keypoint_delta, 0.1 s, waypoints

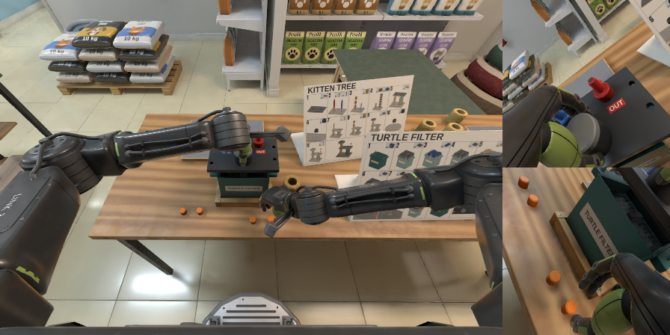R 63 617 296, 0 100 0, -57 0 82, 35, tips 15 22 125, 23 72 125, 6 72 125, -10 41 66, -21 39 60. L -22 461 406, 1 100 5, 1 5 -100, 43, tips 15 -15 124, 24 -73 126, 5 -73 126, -10 -42 56, -22 -42 51. Base. Head 0 52. Camera 677, 0 79 61, 100 0 0

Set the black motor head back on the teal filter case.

R500500500498500504503500496t500500500m500500500r500500500l499501499 L500507501500499513500501484t502478496i499512497m501511495r500501501l500500500 B500500500 E500498
